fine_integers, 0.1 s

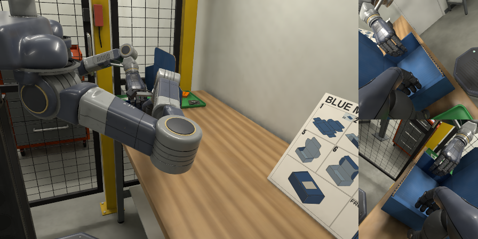R 370 -11 904, 0 0 -100, -1 100 0, 46, tips 14 17 124, 21 77 125, 4 77 125, -13 77 122, -27 80 109. L 368 231 905, 0 1 -100, -1 100 1, 45, tips 15 -17 124, 21 -77 126, 4 -77 126, -12 -78 121, -27 -79 109. Base. Camera 113 -823 1321, 38 83 -40, 92 -39 6
37049,-1121,90411,99,-31397,-35,4574,1448,1657,12429,2127,7748,12525,397,7714,12546,-1277,7701,12205,-2725,7979,10910,36803,23122,90478,-108,31409,100,4547,1514,-1659,12444,2087,-7705,12558,393,-7706,12560,-1224,-7766,12138,-2748,-7938,10937,0,0,0

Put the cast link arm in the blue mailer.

36960,-1561,94459,-37,-31385,-25,4565,1457,1667,12431,2123,7713,12527,346,7752,12540,-1273,7708,12201,-2734,7972,10914,36845,23252,94710,-245,31420,90,4513,1538,-1629,12444,2083,-7712,12555,399,-7668,12557,-1221,-7786,12141,-2749,-7909,10937,-17,-1,1
